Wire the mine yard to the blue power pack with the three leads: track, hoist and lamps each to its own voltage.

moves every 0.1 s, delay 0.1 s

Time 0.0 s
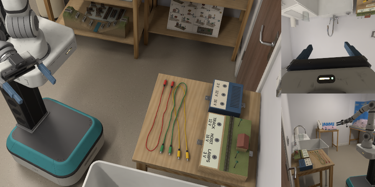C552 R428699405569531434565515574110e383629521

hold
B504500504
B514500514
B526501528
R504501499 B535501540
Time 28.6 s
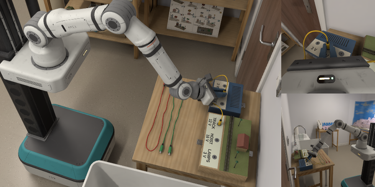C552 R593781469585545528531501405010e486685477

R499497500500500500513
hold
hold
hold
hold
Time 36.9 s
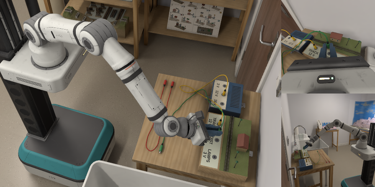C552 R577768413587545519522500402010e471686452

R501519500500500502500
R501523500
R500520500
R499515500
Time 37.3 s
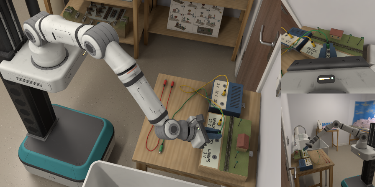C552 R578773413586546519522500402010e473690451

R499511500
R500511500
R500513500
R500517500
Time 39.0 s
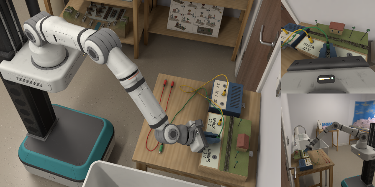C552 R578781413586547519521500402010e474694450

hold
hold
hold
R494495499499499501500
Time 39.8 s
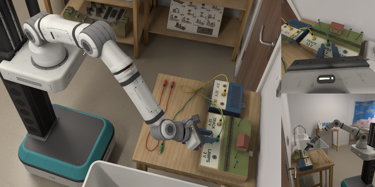C552 R570775412581555520528494404023e470687451

R468489501484487518500
R471495502483487519500
R472497503483487519500
R473497505482487519500
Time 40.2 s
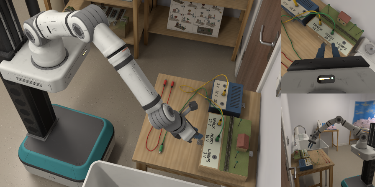C552 R556770412559579517548482414023e465675455

R473497505482487519500
R474498505483487519500
R474500506483486519500
R474500507482486519500
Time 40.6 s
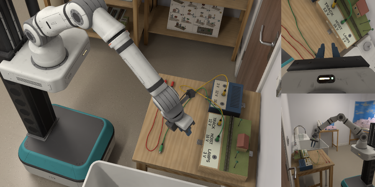C552 R546769414537593505567478429023e464667462

R475500508482487519500
R475501508483487519500
R476502508483487519500
R477507506483487519500
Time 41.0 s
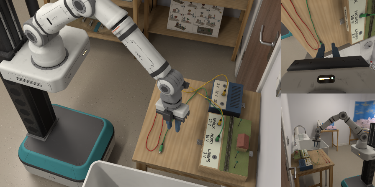C552 R534769417508598482586484452023e464662470

R481514503483488519500
R486521498485490516500
R493524494490493511500
R496521494495496506500
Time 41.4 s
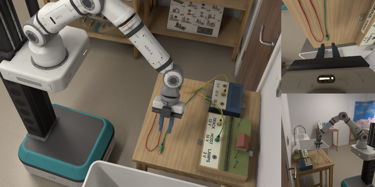C552 R527774417490592462595497468023e469663476

R498513495498498502500
R499507497
hold
R500501499
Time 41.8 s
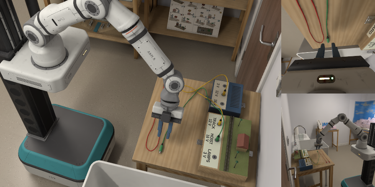C552 R526781415487590457596500472023e472667475

hold
R500500500
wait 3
R498509495500500500493
R496519490
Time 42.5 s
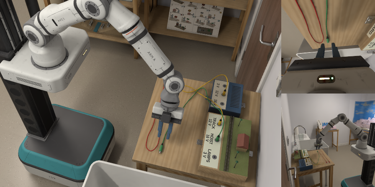C552 R526781415487590457596500472023e473667474

R496523488499500500500
R497522489
R498516492
R498510495
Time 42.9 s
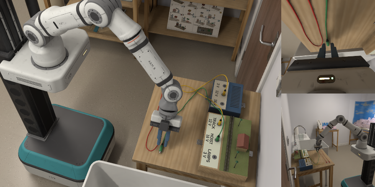C552 R525790411487589457596500472016e475673470

R499504497500499500500
R499502499500499500484
hold
R499500500
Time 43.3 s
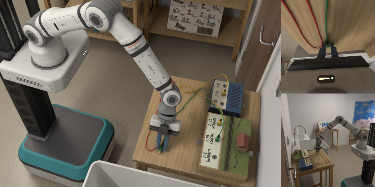C552 R524793409488589457596500473016e476675469

hold
hold
hold
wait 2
R501488501503502497500
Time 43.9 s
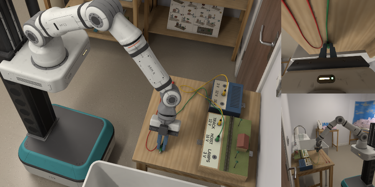C552 R524793409488589457596500473010e475675469

R503474502506504494500
R510463508511507490500
R520459514515509486500
R528462519517511484500
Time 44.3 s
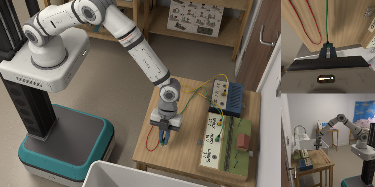C552 R527782411495595468593493465010e471669470

R531469523518511483500
R535478526518511483500
R538484528518511483500
R538487529518511482500
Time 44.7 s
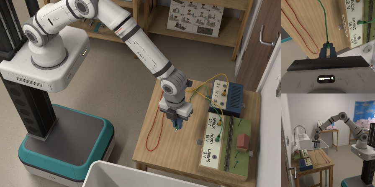C552 R541770421516598492583482447010e466663471

R537488528519512482500
R536489528519512482500
R537489528518511483500
R536490528518511483500
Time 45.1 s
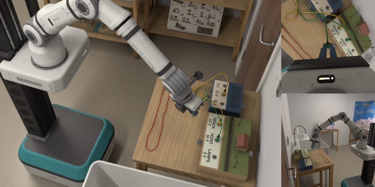C552 R555765432538592511569480430010e467664471

R536491528518512482500
R536495527518512482500
R536499527518511483500
R536506527518511483500
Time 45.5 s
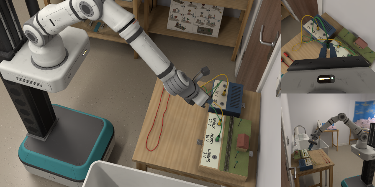C552 R573761445566571525548486413010e469666471

R535511526518511483500
R528513521514509486500
R520512515510507490500
R511510508506504495500
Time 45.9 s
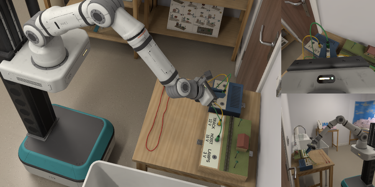C552 R587765455583549528533498406010e476673472

R504508504503501498500
R501505502
R500504501
hold
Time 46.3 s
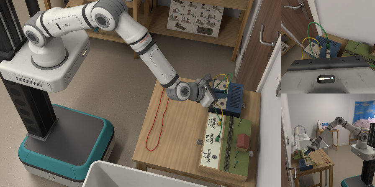C552 R589768456585545528531500405010e479677472

hold
hold
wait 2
R500509500
R500518500
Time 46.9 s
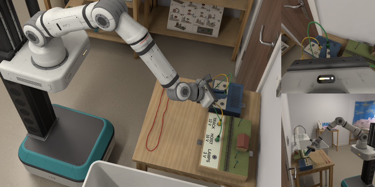C552 R589768456585545528531500405010e480678472

R501522500
R501520500
R500516501
R499512500
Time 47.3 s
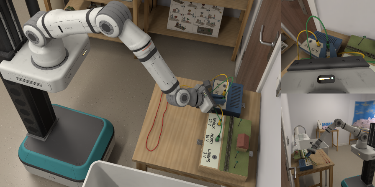C552 R589777456585545528531500405010e482683471

R500511500
R500513500499501501500
R500517500
R500521500
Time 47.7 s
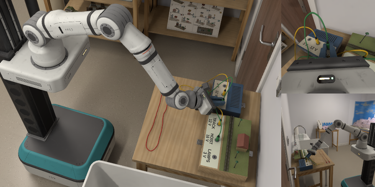C552 R589780456586544527531500405010e484686470

R500519500
hold
R500509500
R500503500
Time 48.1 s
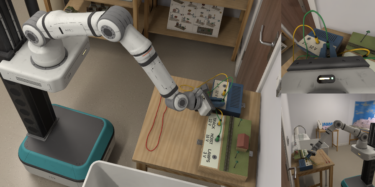C552 R589781457586542528531500405010e484688470

R500499500
R500496500
hold
hold
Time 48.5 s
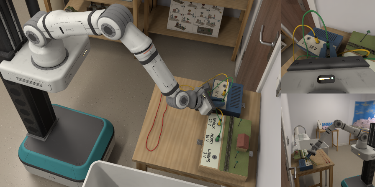C552 R589781456585546527530500405010e484686471

hold
R500496500501500499513
hold
hold
hold
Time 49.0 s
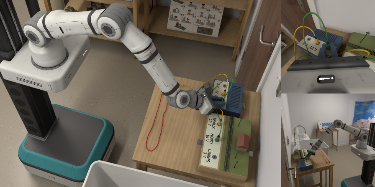C552 R589780456585546527530500405015e483685471

R494497498501502501500
R485488495504505504500
R476481495508510508500
R471480498511514512500
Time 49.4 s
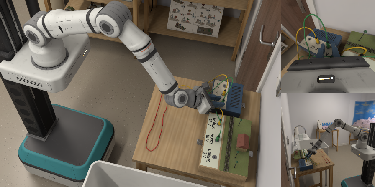C552 R587779456585546526528502404023e481682471

R472484505513517514500
R476491511514518515500
R479496515514518515500
R480497516514518515500
